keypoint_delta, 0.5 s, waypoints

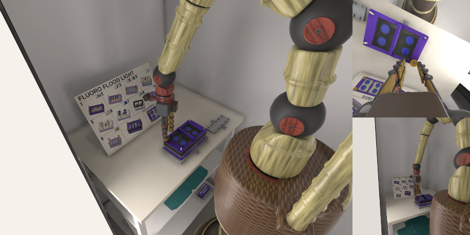R -42 654 661, 0 100 0, -28 0 -96, 36. Base. Camera 775, 0 66 75, 100 0 0

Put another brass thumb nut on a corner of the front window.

R540480620463500498537500502 B500499500
